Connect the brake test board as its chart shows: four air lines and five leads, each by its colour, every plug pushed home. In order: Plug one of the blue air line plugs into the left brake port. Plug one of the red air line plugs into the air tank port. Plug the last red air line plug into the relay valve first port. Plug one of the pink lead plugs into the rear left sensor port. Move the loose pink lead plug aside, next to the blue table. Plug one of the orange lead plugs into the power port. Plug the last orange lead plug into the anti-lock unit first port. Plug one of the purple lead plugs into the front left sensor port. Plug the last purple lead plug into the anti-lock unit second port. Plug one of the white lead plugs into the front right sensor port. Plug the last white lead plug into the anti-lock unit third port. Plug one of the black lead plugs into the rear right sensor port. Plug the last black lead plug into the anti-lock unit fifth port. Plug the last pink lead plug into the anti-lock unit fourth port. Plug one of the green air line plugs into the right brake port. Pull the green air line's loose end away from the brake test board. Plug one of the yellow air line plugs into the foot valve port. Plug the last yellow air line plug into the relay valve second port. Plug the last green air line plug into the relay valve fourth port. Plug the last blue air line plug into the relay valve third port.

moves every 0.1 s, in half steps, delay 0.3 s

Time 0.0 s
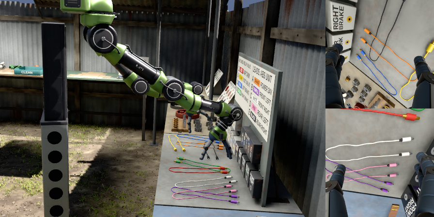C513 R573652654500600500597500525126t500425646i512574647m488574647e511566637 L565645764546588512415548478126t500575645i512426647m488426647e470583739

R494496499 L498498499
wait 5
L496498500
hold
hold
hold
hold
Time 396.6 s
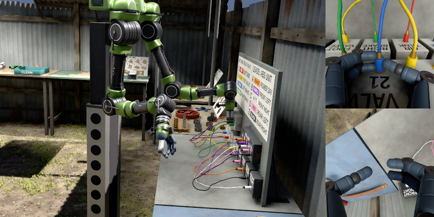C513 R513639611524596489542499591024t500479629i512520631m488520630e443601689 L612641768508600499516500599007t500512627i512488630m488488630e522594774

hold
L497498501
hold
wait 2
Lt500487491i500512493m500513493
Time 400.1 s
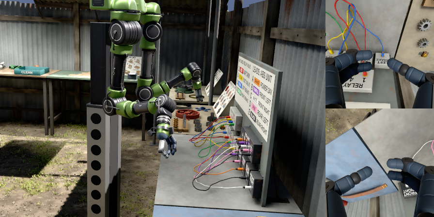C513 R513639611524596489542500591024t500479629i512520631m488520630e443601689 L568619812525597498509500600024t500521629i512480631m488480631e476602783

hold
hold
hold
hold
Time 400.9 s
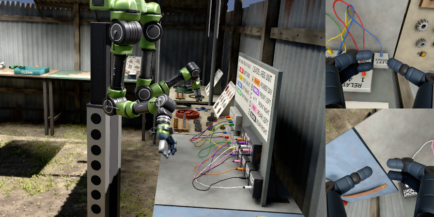C513 R513639611524596489542500591024t500479629i512520631m488520630e443601689 L568618813526597498509500600024t500521629i512480631m488480631e475602783

hold
hold
hold
hold
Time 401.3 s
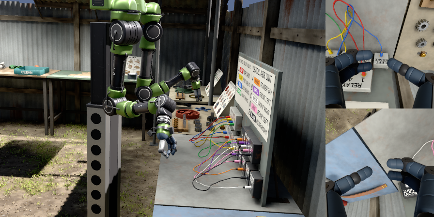C513 R513639611524596489542500591024t500479629i512520631m488520630e443601689 L568618813526597498509500600024t500521629i512480631m488480631e475602783

done
